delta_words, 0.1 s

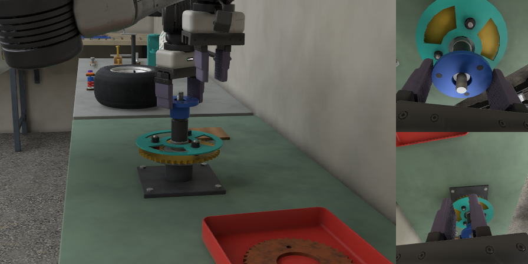R 27 147 908, 0 100 0, -96 0 -30, 23. L -31 233 1098, 1 100 0, -69 1 -73, 78. Base. Camera 418, 1 27 96, 100 -3 0

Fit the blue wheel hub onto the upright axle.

R right 0 L right 1 down 5 close 9 B500500500
